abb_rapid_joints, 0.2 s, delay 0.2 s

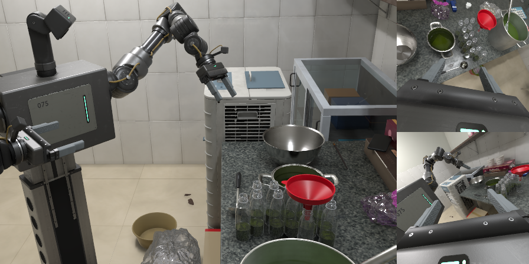R joints 53 44 -17 129 -53 30 -78, 398 -114 1275, -10 99 -7, 98 8 -17, 110. L joints 30 121 -8 139 -54 3 -26, 400 477 1230, 68 3 -73, 18 -98 13, 80. Torso joints 772. Camera 1372 -499 1728, -69 59 -42, 67 75 -3
T_ROB_R: MoveAbsJ [52.8,44.2,-17.3,129.2,-52.6,29.7,-77.8], vmax, fine, tool0;
T_ROB_R: g_MoveTo 110.0;
T_ROB_L: MoveAbsJ [29.7,121.1,-8.4,138.9,-53.8,2.7,-25.8], vmax, fine, tool0;
T_ROB_L: g_MoveTo 80.0;
Set_torso [771.9];

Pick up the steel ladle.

T_ROB_R: MoveAbsJ [52.6,44.5,-17.1,129.2,-52.5,30.0,-77.9], vmax, fine, tool0;
T_ROB_L: MoveAbsJ [47.5,111.7,-40.0,135.4,-44.6,-0.8,-56.6], vmax, fine, tool0;
T_ROB_L: g_MoveTo 30.6;
